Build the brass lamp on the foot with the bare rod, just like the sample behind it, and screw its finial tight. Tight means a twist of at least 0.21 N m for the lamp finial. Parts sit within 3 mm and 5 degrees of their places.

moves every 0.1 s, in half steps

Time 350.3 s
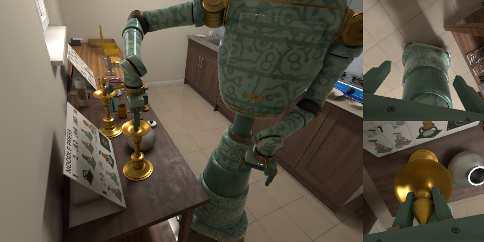C534 R464609402500600499463501593029e456531471 L588657383500600500406500533110e643590428

R500500500502614501500
R501500498501614503500
R500500500502610501500
R500500500502576501500
R500500500502538501513
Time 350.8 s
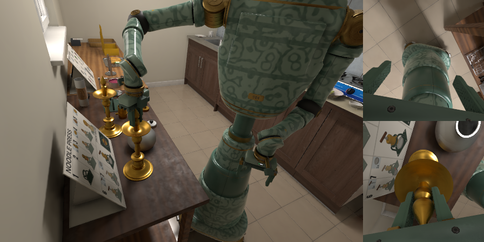C534 R464609402500600499553501585030e456530471 L588657383500600500406500533110e643590428

R500500500502516501500
hold
hold
hold
hold
R500466500500490500507
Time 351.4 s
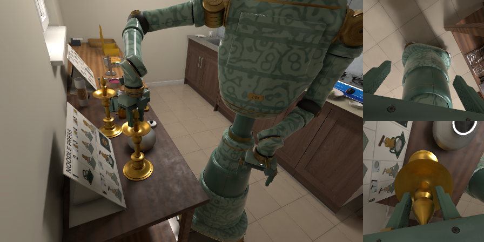C534 R464609402500600500557500582043e456531471 L588657383500600500406500533110e643590428

R500430500500482500500
R500406500500476500500
R504402505500474500500
R514416530501474498500
R526436561501472498500
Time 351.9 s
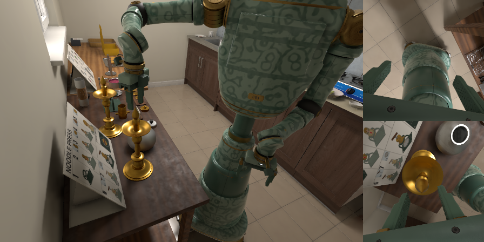C534 R465588405500600499539501592050e455522476 L588657383500600500406500533110e643590428

R536460583501474498500
R541474593503476499500
R538482587503480499500
R532486571501482498500
R519492542
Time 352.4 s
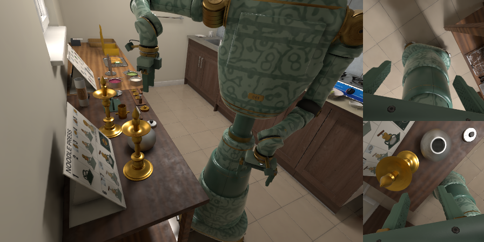C534 R474581425499600499520501598050e458508494 L588657383500600500406500533110e643590428

R508496517
hold
R500500500
hold
hold
hold
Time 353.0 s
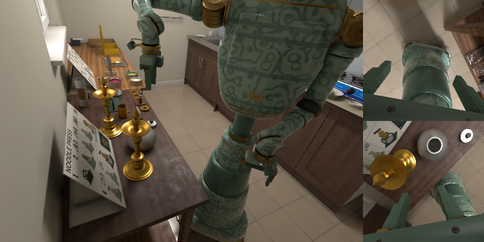C534 R474581428500600500518500598050e459507496 L588657383500600500406500533110e643590428

R501500503
hold
hold
hold
hold
